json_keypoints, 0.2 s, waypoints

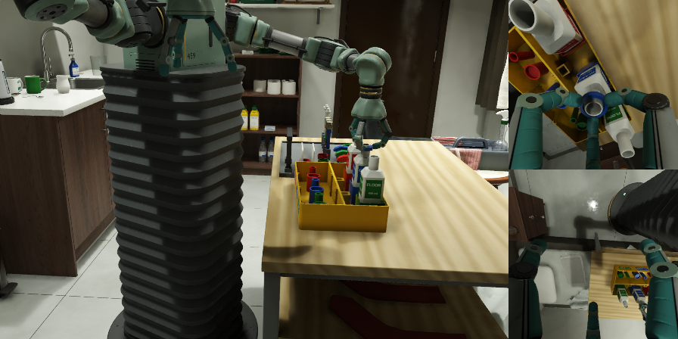R 339 -345 438, 0 0 -100, 0 100 0, 142, tips 0 -82 147, 71 41 147, -71 41 147. L 564 167 177, 0 1 -100, 90 43 0, 34, tips 0 26 132, 21 -13 132, -21 -12 132. Base. Camera 907 -1082 525, -47 82 -31, 87 50 1
{"right": {"points": [338.7, -345.3, 557.6, 338.6, -426.3, 437.5, 338.6, -264.2, 437.6], "thumb": [0.0, -81.8, 146.7], "index": [70.7, 40.8, 146.7], "middle": [-70.7, 40.8, 146.7]}, "left": {"points": [564.3, 165.3, 297.2, 588.0, 178.7, 177.3, 539.6, 155.5, 177.1], "thumb": [0.0, 25.7, 132.4], "index": [21.3, -12.6, 131.6], "middle": [-20.6, -12.5, 132.0]}, "base": [0.0, 0.0, 0.000]}

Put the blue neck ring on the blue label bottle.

{"right": {"points": [338.9, -345.7, 557.3, 339.0, -426.7, 437.3, 338.9, -264.6, 437.3]}, "left": {"points": [563.6, 166.5, 274.7, 581.5, 175.2, 154.8, 546.3, 158.7, 154.6], "thumb": [0.0, 17.1, 127.7], "index": [8.6, -4.9, 123.9], "middle": [-8.0, -4.6, 124.2]}, "base": [0.2, -0.3, 0.000]}
